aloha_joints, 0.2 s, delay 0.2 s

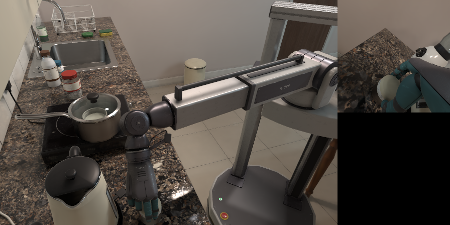R joints 35 91 233 37 -81 -77, 715 -322 55, 1 1 -100, 78 63 2, 59, tips 15 8 122, 24 81 123, 6 84 123, -8 32 78, -18 32 70. Torso joints 655. Camera 1042 -100 654, -72 -36 -59, -45 89 0
[0.605, 1.582, 0.233, 0.640, -1.406, -1.338, 0.64, 0.015, 0.008, 0.122, 0.024, 0.081, 0.123, 0.006, 0.084, 0.123, -0.008, 0.032, 0.078, -0.018, 0.032, 0.070, 0.655]

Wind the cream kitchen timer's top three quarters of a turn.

[0.605, 1.581, 0.233, 0.639, -1.405, -1.338, 0.42, 0.018, 0.047, 0.113, 0.022, 0.060, 0.121, 0.006, 0.063, 0.118, -0.008, 0.031, 0.074, -0.017, 0.031, 0.066, 0.655]
